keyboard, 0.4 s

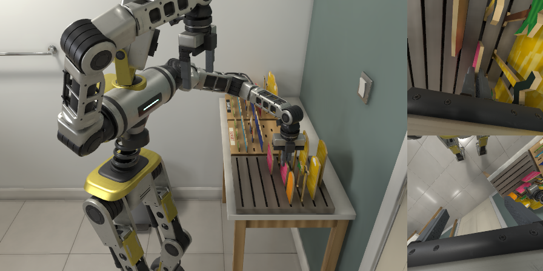R -16 369 874, 0 100 0, 48 0 88, 110. L 304 826 1100, 0 100 0, 100 0 -1, 5. Base. Camera 927, -1 54 84, 100 1 0

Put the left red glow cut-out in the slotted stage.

L> a4 r39 w4 x5
